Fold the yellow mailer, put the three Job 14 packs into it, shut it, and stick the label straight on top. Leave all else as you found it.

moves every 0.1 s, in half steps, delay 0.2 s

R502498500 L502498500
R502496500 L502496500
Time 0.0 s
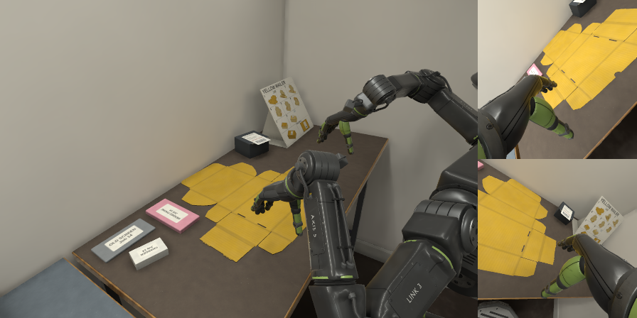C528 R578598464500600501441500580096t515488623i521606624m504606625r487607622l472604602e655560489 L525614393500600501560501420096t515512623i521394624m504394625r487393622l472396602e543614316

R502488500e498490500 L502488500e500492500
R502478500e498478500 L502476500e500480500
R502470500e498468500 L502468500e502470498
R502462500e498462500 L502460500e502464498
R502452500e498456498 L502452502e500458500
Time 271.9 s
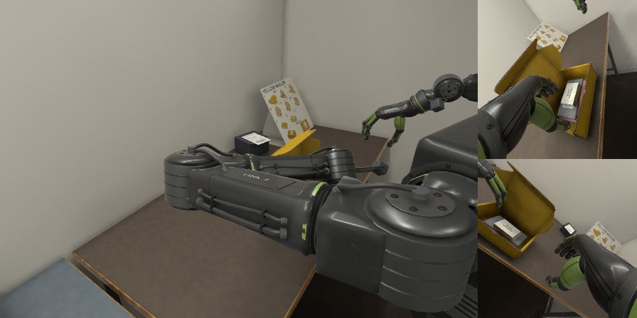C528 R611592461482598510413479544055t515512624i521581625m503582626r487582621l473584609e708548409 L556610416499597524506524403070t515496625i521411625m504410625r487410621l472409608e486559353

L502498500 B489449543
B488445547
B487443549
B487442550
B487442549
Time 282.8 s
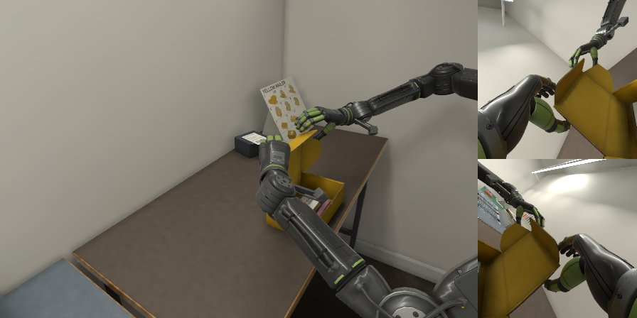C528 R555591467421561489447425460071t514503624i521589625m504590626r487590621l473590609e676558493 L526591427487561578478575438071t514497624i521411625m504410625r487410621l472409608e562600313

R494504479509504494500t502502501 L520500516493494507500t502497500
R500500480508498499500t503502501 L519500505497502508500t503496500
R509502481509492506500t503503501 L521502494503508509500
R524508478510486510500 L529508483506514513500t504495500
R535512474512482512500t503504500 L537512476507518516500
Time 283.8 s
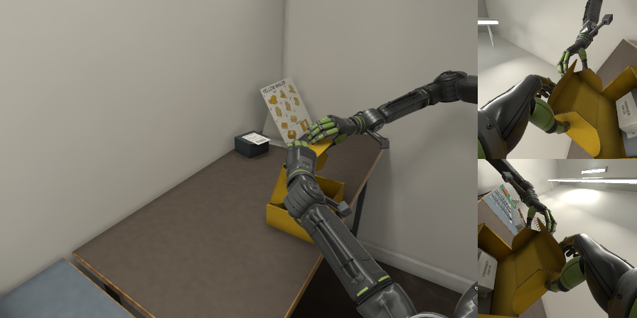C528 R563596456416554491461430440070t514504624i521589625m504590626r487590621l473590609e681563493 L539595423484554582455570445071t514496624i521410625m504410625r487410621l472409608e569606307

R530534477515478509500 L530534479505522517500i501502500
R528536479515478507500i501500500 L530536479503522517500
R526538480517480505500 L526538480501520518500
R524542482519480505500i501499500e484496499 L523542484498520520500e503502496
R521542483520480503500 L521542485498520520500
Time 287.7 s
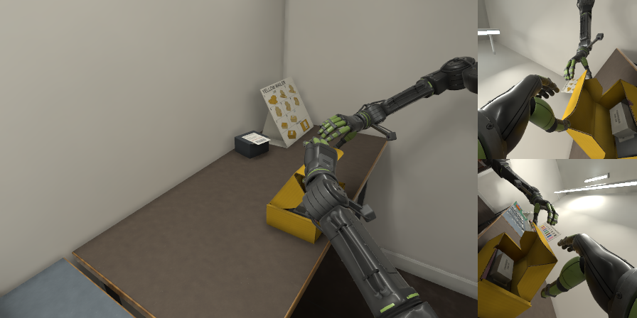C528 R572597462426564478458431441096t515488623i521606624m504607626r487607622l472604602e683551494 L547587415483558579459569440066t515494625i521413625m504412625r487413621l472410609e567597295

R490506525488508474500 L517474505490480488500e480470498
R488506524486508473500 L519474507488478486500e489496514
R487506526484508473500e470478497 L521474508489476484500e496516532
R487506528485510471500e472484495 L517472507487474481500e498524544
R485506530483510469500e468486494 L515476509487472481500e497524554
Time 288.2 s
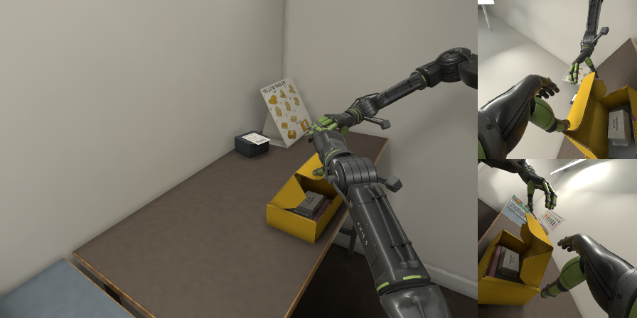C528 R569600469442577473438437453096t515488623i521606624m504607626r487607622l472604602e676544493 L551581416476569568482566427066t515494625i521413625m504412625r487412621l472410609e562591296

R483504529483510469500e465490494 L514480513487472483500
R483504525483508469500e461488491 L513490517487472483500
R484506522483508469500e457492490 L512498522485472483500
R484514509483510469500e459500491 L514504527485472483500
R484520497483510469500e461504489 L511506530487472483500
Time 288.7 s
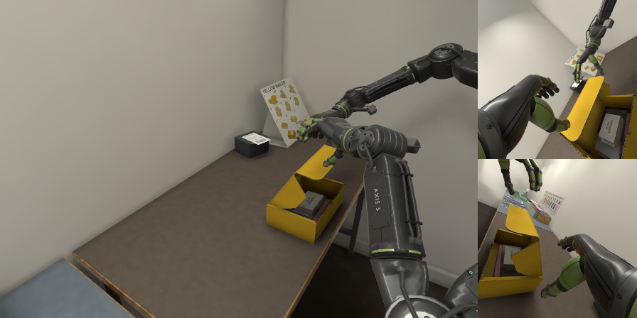C528 R565603477467587463416455470096t515488623i521606624m504607626r487607622l472604602e666541491 L555579421473583549517554418066t515494625i521413625m504412625r487412621l472410609e561596314

R483526491483510469500e453510488 L511510530487474483500
R482526487483510471500e455518488 L511512528485474483500
R478530484485508471500e454522484 L512510526485474483500
R476540484486508473500e447528480 L510512526486474485500
R471556483489506482500e443542476 L510512526486472485500
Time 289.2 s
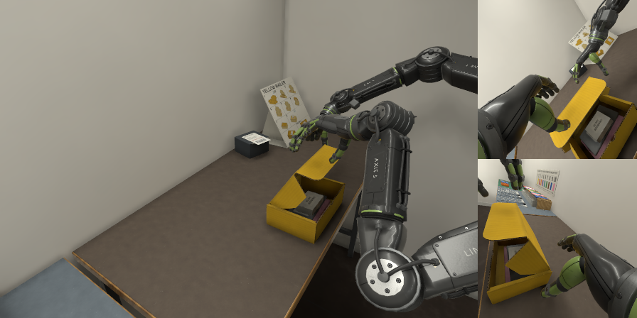C528 R561611475486587452405475482096t515488623i521606624m504607626r487607622l472604602e655544488 L557582428477592533543540419066t515494625i521413625m504412625r487412621l472410609e561596335

R465570482e444560472 L512512526487472483500e505478564
R476580475500500498500e459566477 L520522534490482488500e498474546
R497582471e480558484 L533534542e495474530
R511556473 L529526532e495482515
R514524476 L514510511500500500500
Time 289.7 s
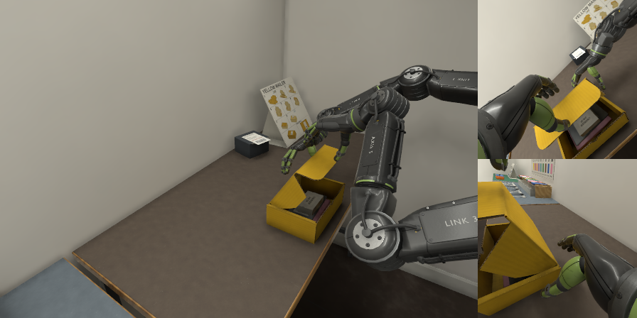C528 R555631469493585448403483485096t515488623i521606624m504607626r487607622l472604602e644558482 L563589438483597520561526425066t515494625i521413625m504412625r487412621l472410609e562590349

R511502486
hold
hold
hold
hold
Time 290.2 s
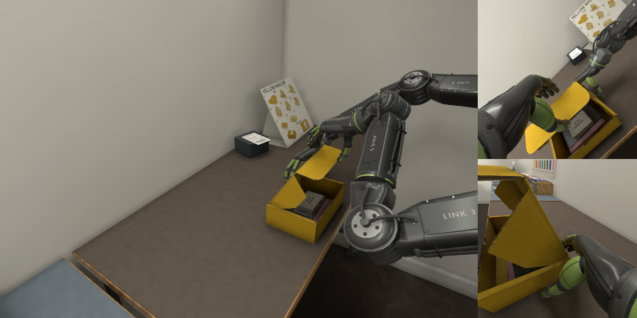C528 R557634467493585448403483485096t515488623i521606624m504607626r487607622l472604602e645559483 L564590439483597519562526425066t515494625i521413625m504412625r487412621l472410609e561590350

hold
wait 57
L484494511497500495500
L470492523493500493500
L479506515493500495500
L496524499494500497500
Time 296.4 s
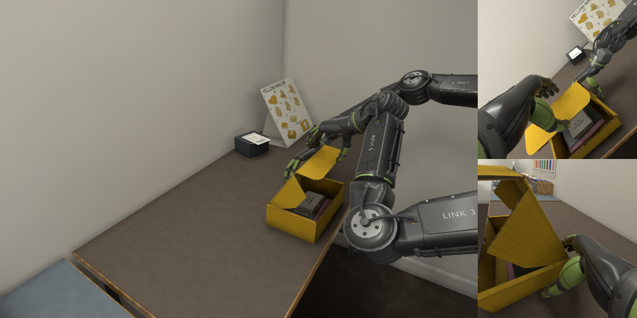C528 R557634466493585448403483485096t515488623i521606624m504607626r487607622l472604602e645559483 L562590441486597518562523425066t515494625i521413625m504412625r487412621l472410609e561588353

L507532493
L510532490
L508532489
L505534493
L505534495
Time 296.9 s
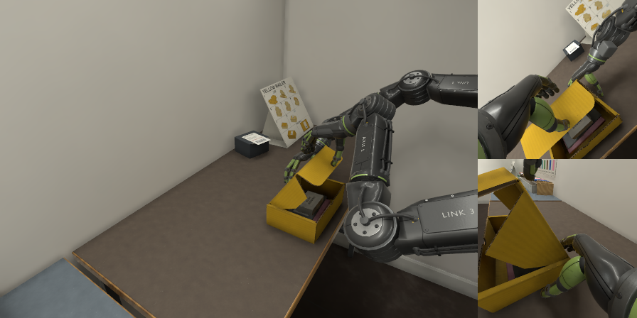C528 R557634466493585448403483485096t515488623i521606624m504607626r487607622l472604602e645559483 L562598441488598514562519424066t515494625i521413625m504412625r487412621l472410609e563592350

L503534496
L500534498
L498534500
L496532501t500498500
L494532501t500497500
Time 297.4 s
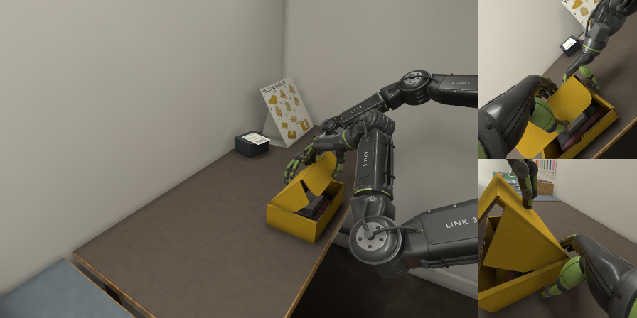C528 R557634467493585448403483485096t515488623i521606624m504607626r487607622l472604602e645559483 L562607441488598514562519424068t515496624i521412625m504412625r487412621l472410609e565596347

L496520499t500496500
hold
L500500498t499496500i500502501
Lt499495500e496494497
hold
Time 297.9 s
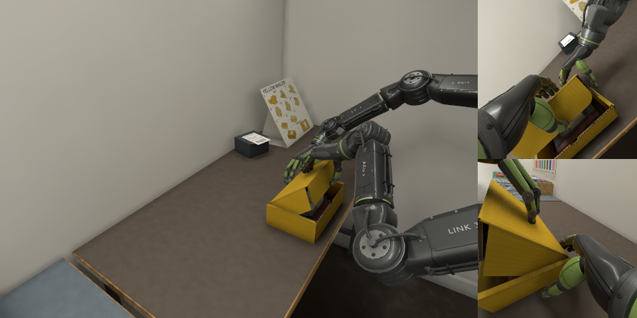C528 R557634467493585448403483485096t515488623i521606624m504607626r487607622l472604602e645559483 L561612442488598514563519424069t515495624i521411625m504412625r487412621l472410609e566598346

Li500503500
Lt499495500
hold
Li500504500
Lt499495500
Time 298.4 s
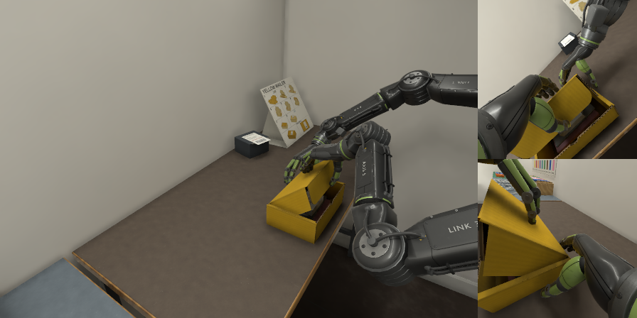C528 R557634466493585448403483485096t515488623i521606624m504607626r487607622l472604602e645559483 L561612442487598514563519424068t515495624i521411625m504412625r487412621l472410609e565597346

hold
Li501504500
hold
Lt499495500
hold
Li500505501
Lt499494500
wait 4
Li499505500
hold
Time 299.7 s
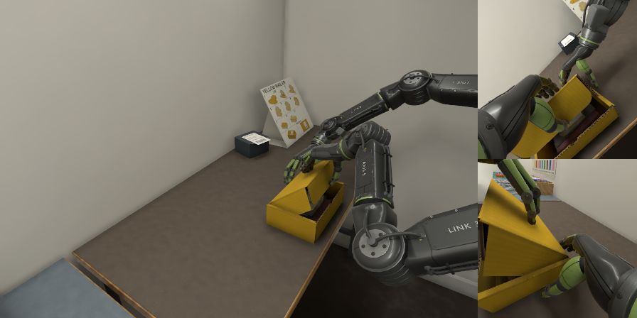C528 R557634467493585448403483485096t515488623i521606624m504607626r487607622l472604602e645559483 L561612442487598515563519424066t515494624i521412626m504412625r487412621l472410609e565597346

Lt500495501i500506500
hold
hold
Li500505499
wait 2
Li500505500
Lt500496499
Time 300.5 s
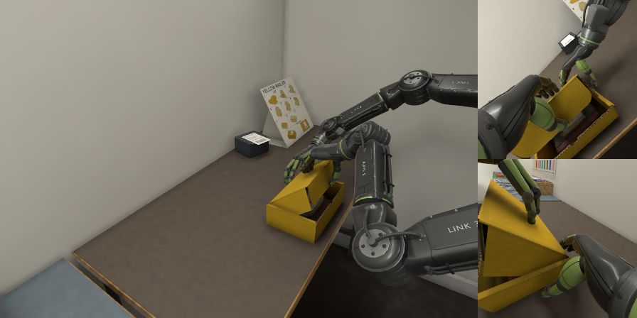C528 R557634467493585448403483485096t515488623i521606624m504607626r487607622l472604602e645559483 L561612442488598514563519424066t515493625i521413625m504412625r487412621l472410609e565597346

hold
L500500498
L503506494506500503500t500497500i500506501
L508516491509500508500
L510522490509500508500
L508522489509500508500
L508524489507500505500
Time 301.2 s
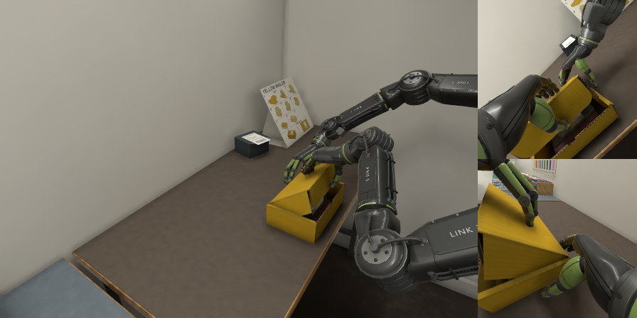C528 R557634466493585448403483485096t515488623i521606624m504607626r487607622l472604602e645559483 L562614441483597519562526426066t515494624i521413625m504412625r487412621l472410609e567600343

L510524490504502503500i500505500
L515520486498500498500
L517512485491500492500t499496500i500504500
L519508485486500489500
L519506485486500489500t499498500
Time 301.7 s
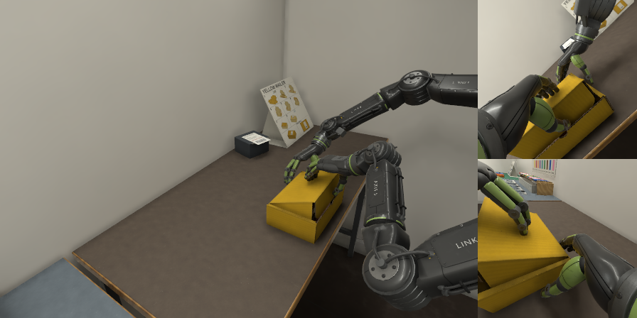C528 R556634467493585448403483485096t515488623i521606624m504607626r487607622l472604602e645559483 L565619438484597520562526426065t515491624i521412625m504411625r487412621l472410609e569604339

Lt500502500i500505501m501502500
Lt500503500
L503500496m501502500
Li500505500m500502500
Lt501501500
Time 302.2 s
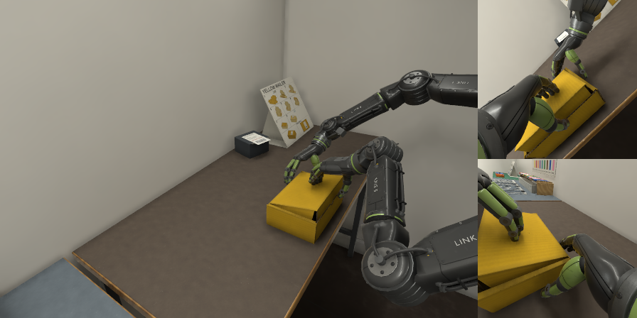C528 R557634467493585448403483485096t515488623i521606624m504607626r487607622l472604602e645559483 L567620437487598515563520425065t514493624i521413626m504412625r487412621l472410609e569604340

hold
Li500504499m500502500
hold
Li500503500
Li500502500
hold
Li500501500
hold
hold
Li500501500m499501500
Li500500501
Li500499500
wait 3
Lm501501500
hold
hold
Li501499500
hold
hold
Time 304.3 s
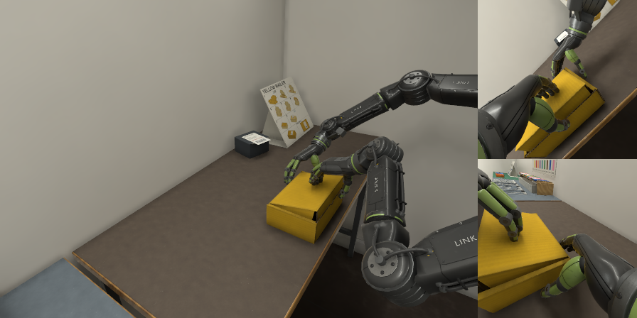C528 R557634467493585448403483485096t515488623i521606624m504607626r487607622l472604602e645559483 L568620437487598515563520424066t515493624i521413625m504413625r487412621l472410609e569604340

Lm500502500
Li499500500
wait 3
L504500490
L507498485
L507498483498498500500
L507500483
L506510487
L503522492
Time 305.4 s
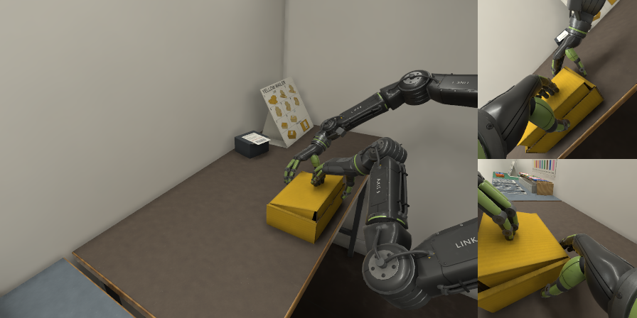C528 R557634467493585448403483485096t515488623i521606624m504607626r487607622l472604602e645559483 L569620434487598514563519425066t515493624i521412625m504412625r487412621l472410609e569604339

L501526494m500504500
L501524494e500504490
L501514496
L500502498
L500484498
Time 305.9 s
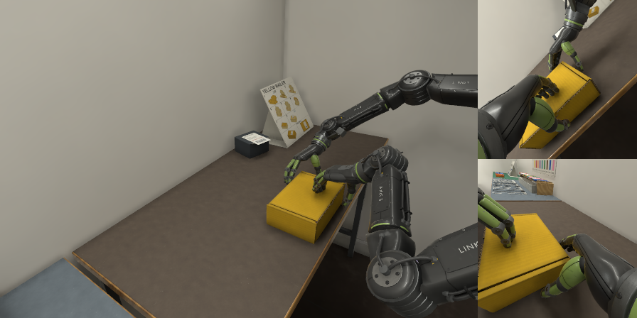C528 R557634467493585448403483485096t515488623i521606624m504607626r487607622l472604602e645559483 L570626433487598514563519425066t515493624i521413625m504413625r487412621l472410609e570606336

L500472498
L500476500m500499500
L502490498m500498500
hold
hold
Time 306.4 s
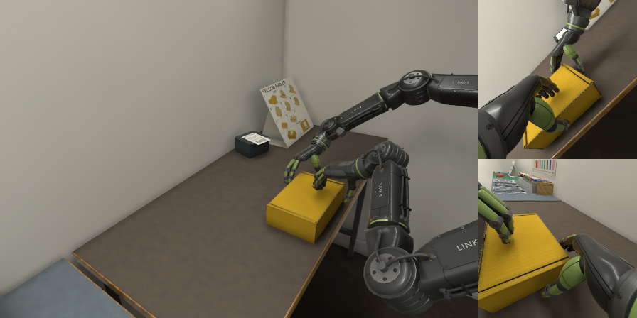C528 R557634467493585448403483485096t515488623i521606624m504607626r487607622l472604602e645559483 L570622433487598514563519425065t515493624i521413625m504414625r487412621l472410609e569605338

Lm500499500
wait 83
R498472510t500514502i500487502m500491500r500492500l500494503 L498478498500506500500t500491500i500509500m500508500r500509500l500507500
R496446522t500518502i500483502m500488500r500488500l501491505 L497460495500512500500t500488500i500512500m500512500r500512500l500511500
R496428524i500485501m500489500r500488500 L495460493498520500500t500488500i500512500m500512500r500512500l500511500
R498426520500502500500t500511500i500490500m500489500r500489500l500494503 L492472490496526497500t500490500i500511500m500512500r500511500l500510500
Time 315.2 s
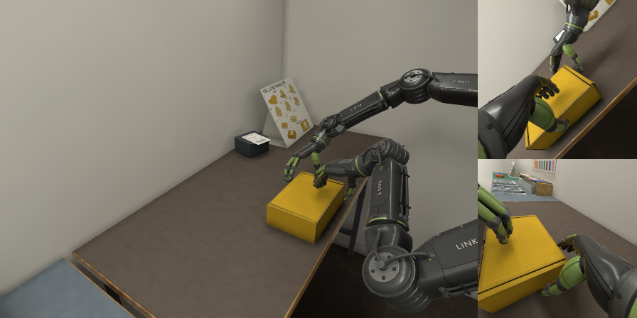C528 R556628469493585448403483485084t515498625i521595626m504599626r487600622l472599605e645556483 L569618433488598515560519422053t515487624i521420625m504419625r487419622l473417610e567603338

R507448532503512507500t499511500i500490500m500489500r500488500l500493503 L486478487498526498500t500492500i500505500m500505500r500505500l500505500
R515478543508524514500t499512500i500489500m500488500r500488500l500491502 L484484485498526500500t500498500i500505500m500505500r500504500l500504500
R520492550509530518500t500511500i500490500m500488500r500488500l500489501 L482486485496528499500t500497500l500503500
R520492550509530518500t500509500i500489500m500488500r500488500l500488500 L482488485496528499500t500494498i500505499m500503499
R520494550509530516500t500507500i500494500m500489500r500489500l500489500 L481488482496526499500t500498500i500501500m500501500
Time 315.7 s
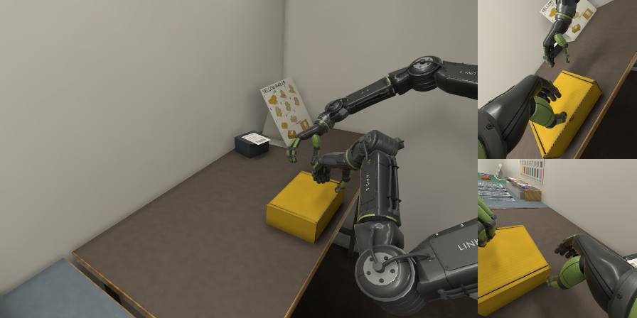C528 R558618481475586456404473502046t515518625i521577626m504580626r487580622l472584609e656550489 L565612430493599513536515408031t515477624i521431625m504431625r487430622l473427609e561597331

R516494547511528516500t500502500i500495500m500494500r500495500l500494500 L479488482496526497500
R516496547511528518500i500498499m500499499r500497500l500495500 L479490482498528498500
R518496548509530518500t501506498i500495499m500498499 L479490482498528500500m500499500
R518498548509530518500t500501500i500500499 L481488482496526499500
R516500547509528518500i500501500 L480488484496526497500
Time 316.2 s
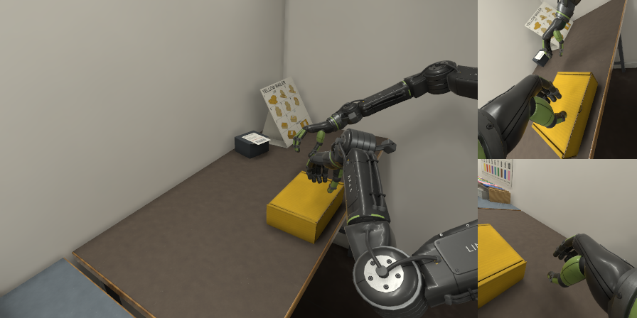C528 R561617494454584472412459522034t515522625i521570625m505573625r487572622l472574609e672556493 L560610426497599512513512402029t515475624i521431625m504431625r487430622l473428609e556591325

R516504547509530516500 L479488482496528497500
R516508546509530516500 L481488482498528500500
R516512546509530518500 L479488482498526500500
R516512546511528518500 L482490485498524500500
R514514547511530518500 L490492490498516500500
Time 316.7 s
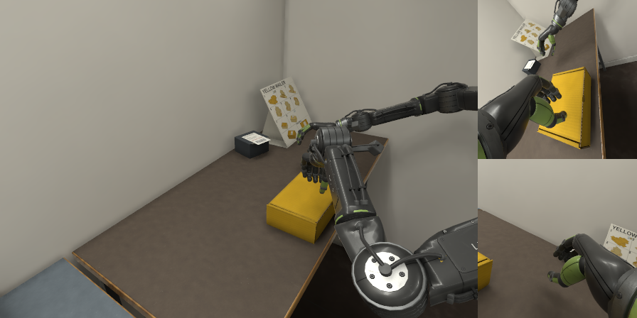C528 R565619510435576497430442541033t515522625i521571625m505571625r487572622l472574609e685577489 L554607421501600509485509402030t515476624i521431625m504430625r487430622l473428609e553585322

R514514547509530518500
R514514547509530518500
R514514547509530518500
R512514545509530518500
R513516541509530518500
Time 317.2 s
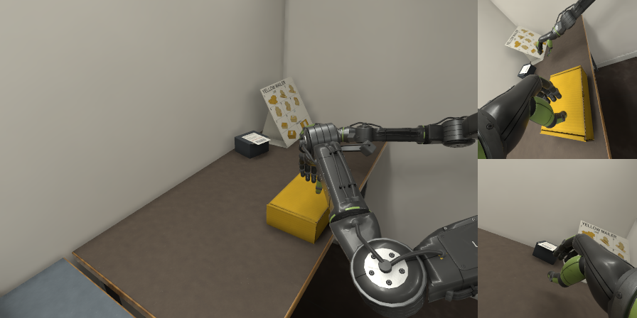C528 R568622524427565520451429551033t515522625i521571625m505571625r487572622l472574609e686603474 L554606421501600508480508402030t515476624i521431625m504430625r487430622l473428609e553584322

R508512522506518511500
hold
hold
hold
hold
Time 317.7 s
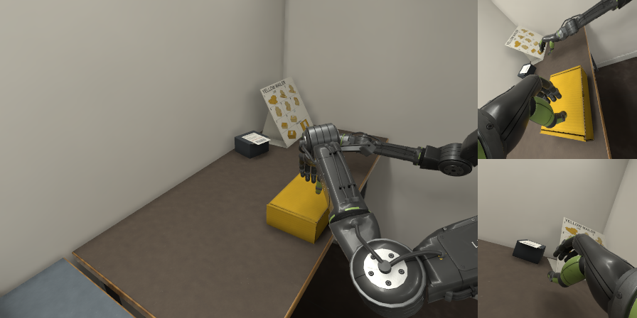C528 R570625530425558533464423554033t515522625i521571625m505571625r487572622l472574609e678615460 L554606421501600508480509402030t515476624i521431625m504430625r487430622l473428609e553584322

R498496498500500500500
hold
L499500496
hold
hold
hold
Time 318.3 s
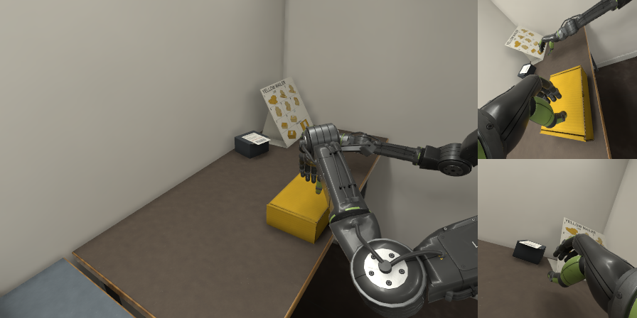C528 R570625530425558533464423554033t515522625i521571625m505571625r487572622l472574609e678615460 L553607420501600508480509402030t515476624i521431625m504430625r487430622l473428609e553584322

B504501503
B514505510
B527510519
B536513525
B536513525
